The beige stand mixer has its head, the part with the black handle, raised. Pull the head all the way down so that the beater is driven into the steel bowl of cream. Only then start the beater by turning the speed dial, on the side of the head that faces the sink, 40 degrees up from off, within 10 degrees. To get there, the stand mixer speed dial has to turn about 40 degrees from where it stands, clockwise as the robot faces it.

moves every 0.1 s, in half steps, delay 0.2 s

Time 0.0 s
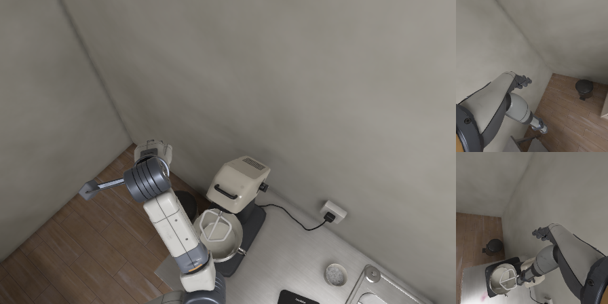C561 R462662327499600500474500597096t515488623i521606624m504606625r487607622l472604602e494661263 L374664310500600500525500403096t515512623i521394624m504394625r487393622l472396602e321634253

hold
R500504500 L500504500
R500514500e500514500 L500514500e500514500
R500528500e500528500 L500528500e500530500
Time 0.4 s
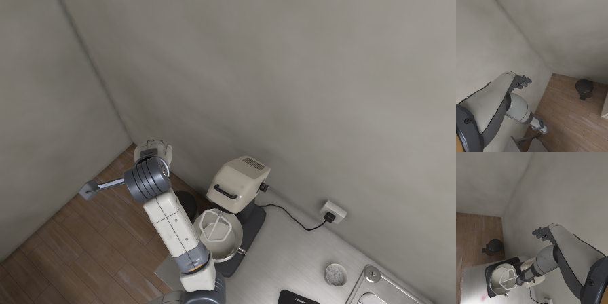C561 R462662327500600500474500597096t515488623i521606624m504606625r487607622l472604602e494661263 L374664310500600500525500403096t515512623i521394624m504394625r487393622l472396602e321634253

R500538500e500538500 L500538500e500540500
R500548500e503546500 L500548500e498544501
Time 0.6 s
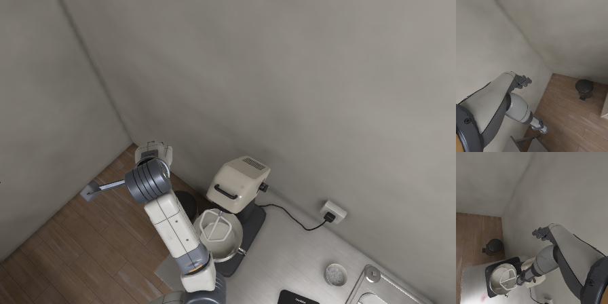C561 R462665327499600500474500597096t515488623i521606624m504606625r487607622l472604602e494662263 L374666309500600500525500403096t515512623i521394624m504394625r487393622l472396602e321635253

R500552500e503550500 L500552500e497544500
R500550500e503548500 L500548500e498544501
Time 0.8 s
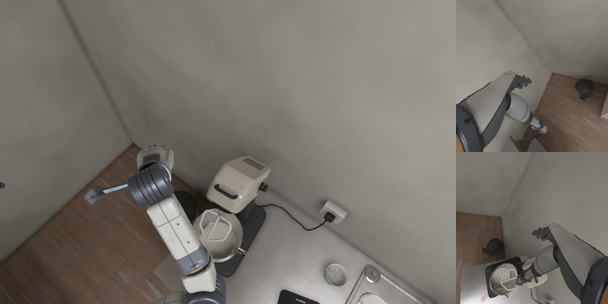C561 R462669327500600500474500597096t515488623i521606624m504606625r487607622l472604602e494667263 L374671309500600500525500403096t515512623i521394624m504394625r487393622l472396602e321639253

R500542500e500542500 L500542500e500542500
R500540500e500540500 L500540500e500540500
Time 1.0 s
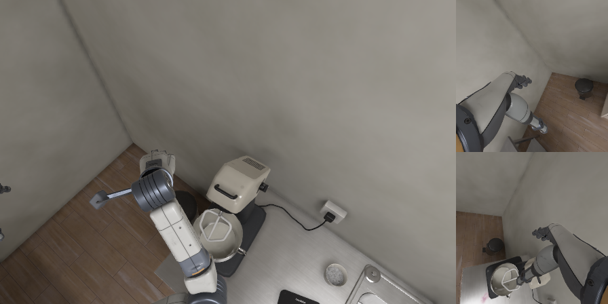C561 R462675327499600500474500597096t515488623i521606624m504606625r487607622l472604602e495672263 L374677309500600500525500403096t515512623i521394624m504394625r487393622l472396602e321644253

R500540500e500540500 L500540500e500540500
R500540500e500540500 L500538500e500540500
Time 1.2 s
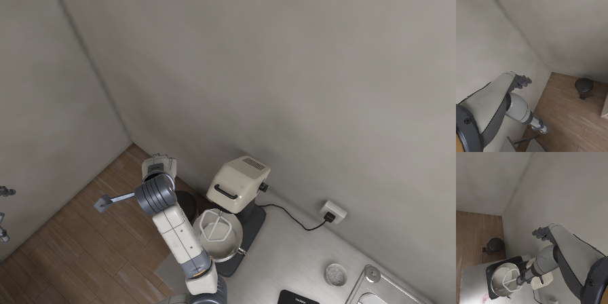C561 R462680327499600500474500597096t515488623i521606624m504606625r487607622l472604602e495677263 L374681310500600500525500403096t515512623i521394624m504394625r487393622l472396602e321649253

R500538500e500538500 L500538500e500540500
R500538500e500538500 L500538500e500538500
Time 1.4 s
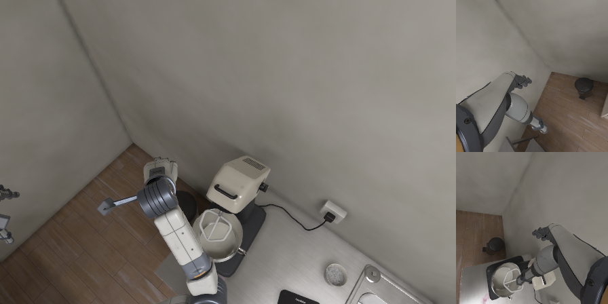C561 R462684327499600500474500597096t515488623i521606624m504606625r487607622l472604602e495682263 L374686309500600500525500403096t515512623i521394624m504394625r487393622l472396602e321653253

R500536500e500538500 L500538500e500538500
R500538500e500538500 L500538500e500540500
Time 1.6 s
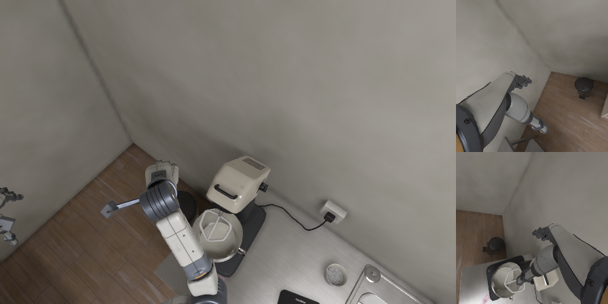C561 R462688327499600500474500597096t515488623i521606624m504606625r487607622l472604602e495686263 L374690310500600500525500403096t515512623i521394624m504394625r487393622l472396602e321658253

R500534500e497536500 L500534500e502538499
R500526500e494530499 L500528500e506538498
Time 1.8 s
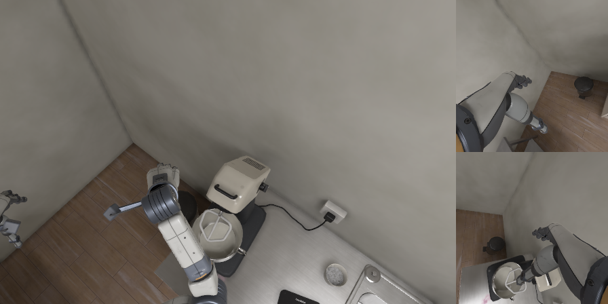C561 R462692327499600500474500597096t515488623i521606624m504606625r487607622l472604602e495690263 L374694309500600500525500403096t515512623i521394624m504394625r487393622l472396602e321662253

R500514500 L500514500
hold
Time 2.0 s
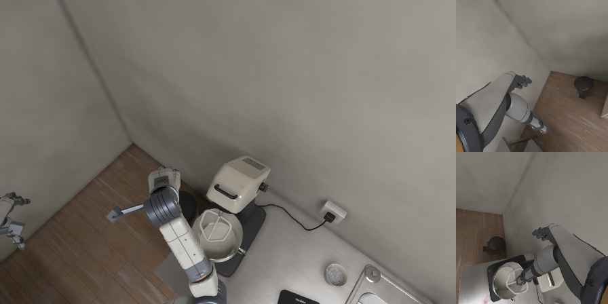C561 R462696327499600500474500597096t515488623i521606624m504606625r487607622l472604602e495694263 L374698310500600500525500403096t515512623i521394624m504394625r487393622l472396602e321666253

hold
hold
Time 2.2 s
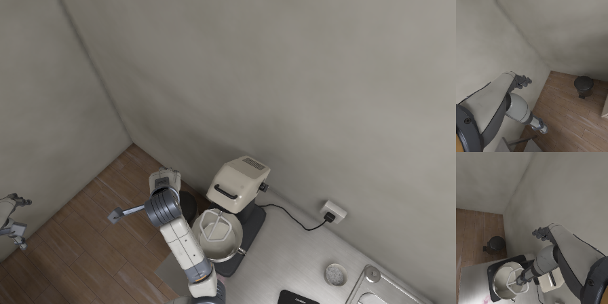C561 R462697327500600500474500597096t515488623i521606624m504606625r487607622l472604602e494696263 L374698310500600500525500403096t515512623i521394624m504394625r487393622l472396602e322669253

hold
R506504501504502502500t500502501i500498501m500498500r500498500l500498501
R514506499509504505500t500512501i500488501m500488500r500488500l500491505
